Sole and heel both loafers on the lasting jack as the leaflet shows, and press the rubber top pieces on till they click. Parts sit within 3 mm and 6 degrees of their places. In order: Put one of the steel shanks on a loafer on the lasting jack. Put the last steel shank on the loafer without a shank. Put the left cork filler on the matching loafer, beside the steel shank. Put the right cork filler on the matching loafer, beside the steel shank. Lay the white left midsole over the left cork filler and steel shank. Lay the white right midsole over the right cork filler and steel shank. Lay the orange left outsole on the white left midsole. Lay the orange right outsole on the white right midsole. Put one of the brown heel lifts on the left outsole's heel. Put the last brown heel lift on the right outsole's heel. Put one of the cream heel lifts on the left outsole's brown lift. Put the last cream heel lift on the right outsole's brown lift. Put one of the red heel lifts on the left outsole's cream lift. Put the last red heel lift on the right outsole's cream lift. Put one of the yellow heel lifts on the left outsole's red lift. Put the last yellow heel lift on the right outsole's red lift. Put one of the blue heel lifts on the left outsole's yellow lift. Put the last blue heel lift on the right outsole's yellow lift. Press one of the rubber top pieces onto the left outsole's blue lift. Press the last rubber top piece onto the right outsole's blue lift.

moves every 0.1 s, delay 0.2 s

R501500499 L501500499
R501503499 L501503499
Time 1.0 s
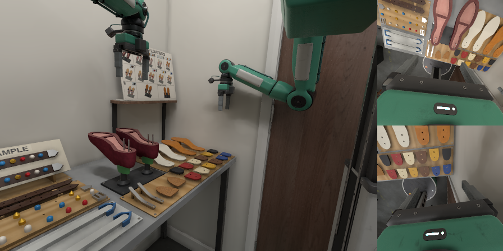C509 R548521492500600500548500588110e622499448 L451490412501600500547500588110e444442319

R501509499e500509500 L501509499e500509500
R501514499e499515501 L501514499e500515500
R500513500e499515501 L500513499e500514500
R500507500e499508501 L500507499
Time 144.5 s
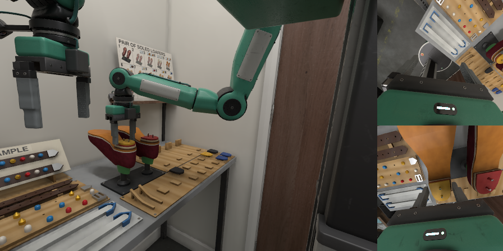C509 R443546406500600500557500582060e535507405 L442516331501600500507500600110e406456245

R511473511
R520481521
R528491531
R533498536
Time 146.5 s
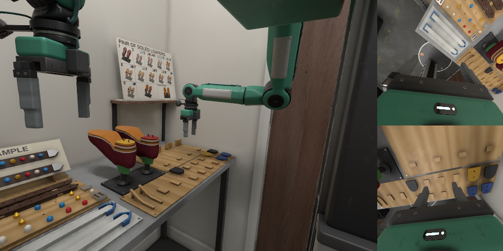C509 R507557474500600499557501582060e588497431 L442515331501600500507500600110e406456245

R529527533
R529527532
R527524529
R523520524
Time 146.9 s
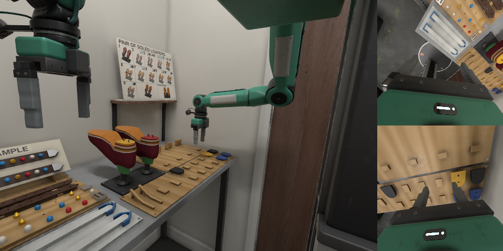C509 R520569489500600499557501582060e591494433 L442516331501600500507500600110e406456245

R516514517
R509508510
R504504504
R502501501
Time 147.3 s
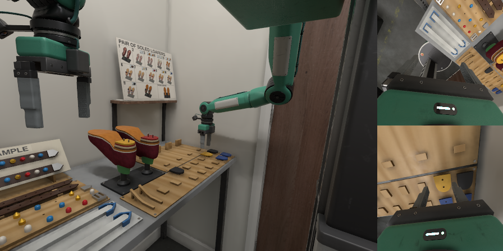C509 R527575496500600499557501582060e591493435 L442515331501600500507500600110e406456245

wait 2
R501501499
hold
R500502499
R501512500
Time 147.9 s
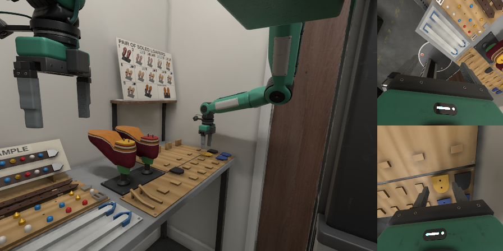C509 R528576497500600500557500582060e590492436 L442516331501600500507500600110e406456245

R501523500
R501523500500500501500
R500518500
R500510499
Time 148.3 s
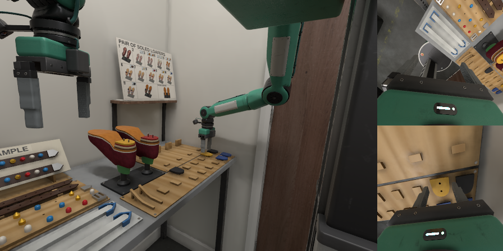C509 R528582497500600500557500582060e588494435 L442516331501600500507500600110e406456245

hold
hold
R501500499500500500480
hold
hold
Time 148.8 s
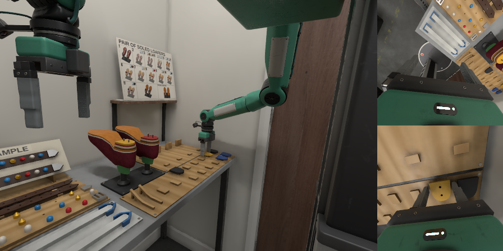C509 R528586497499600500557501582060e586495435 L442515331501600500507500600110e406456245

hold
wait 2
R499486498
R496472494
R487468485
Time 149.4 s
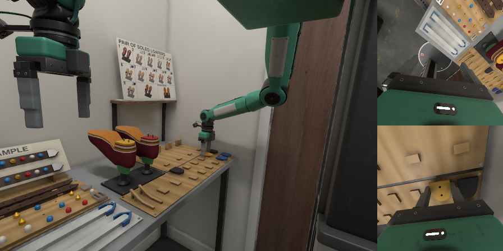C509 R528585497499600499557501582050e587494435 L442516331501600500507500600110e406456245

R477471474
R471471469
R469471467
R470472467
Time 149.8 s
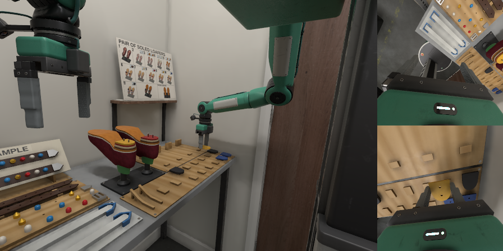C509 R520571490499600500557500582050e590494433 L442515331501600500507500600110e406456245

R470472467500499500500
R470471467
R470472467
R470472467
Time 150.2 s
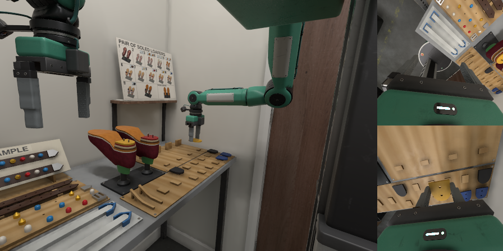C509 R506558476499600500556500583050e586497431 L442515331501600500507500600110e406456245

R469472467
R469473467
R469475466
R468480465
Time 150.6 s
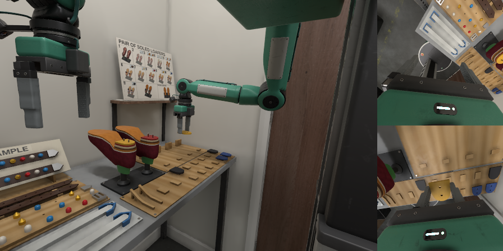C509 R492545462499600500556500583050e577500430 L442515331501600500507500600110e406456245

R466487463
R464495462
R464501462499499500500
R468504466
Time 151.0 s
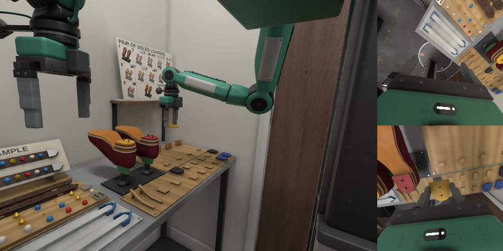C509 R476537447499600500556500583050e563503425 L442515331501600500507500600110e406456245

R473506471
R482505479
R490503487
R496501494
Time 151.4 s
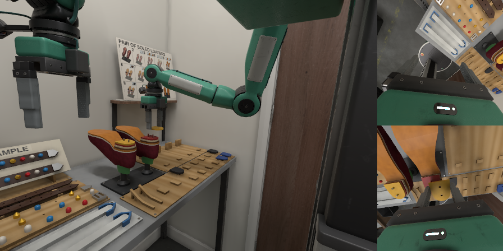C509 R462539433500600499555501583050e551505420 L442516331501600500507500600110e406456245

R499501499
hold
hold
hold
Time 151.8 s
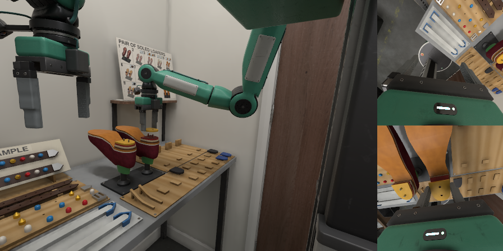C509 R460539431499600499555501583050e550506419 L442516331501600500507500600110e406456245

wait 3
R501505499
R501508499500501500500
R501508500
R501506500
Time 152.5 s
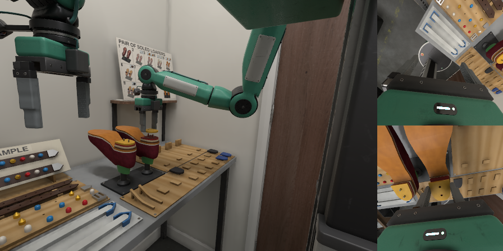C509 R460541431500600499556501583050e550506419 L442516331501600500507500600110e406456245

R501506500
R501506500
hold
hold
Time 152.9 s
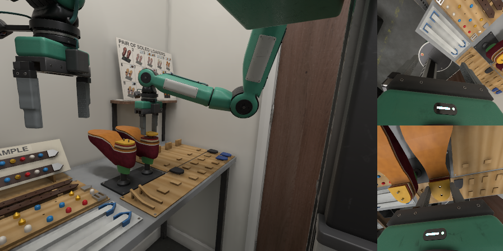C509 R460544431500600499556501583050e551506418 L442516331501600500507500600110e406456245

hold
R501505499
R501509499501500500510
hold
